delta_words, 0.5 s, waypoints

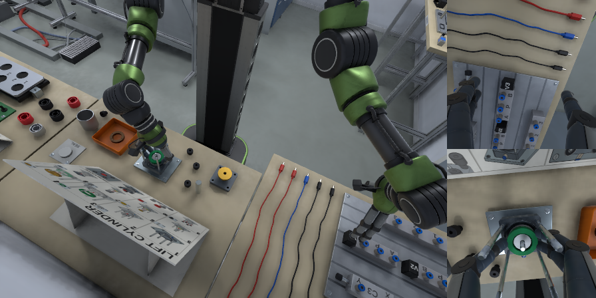R -150 673 416, -2 100 1, -89 -2 46, 42, tips 0 -30 145, 12 29 146, -12 30 146. L 435 586 224, 0 100 0, 36 0 93, 126, tips 0 75 145, 12 -74 147, -12 -74 147. Base. Camera 726, 9 82 56, 99 -10 0

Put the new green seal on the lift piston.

R down 1 tipaway 0 open 2t500498500i500502500m500502500 L right 0 B500500500
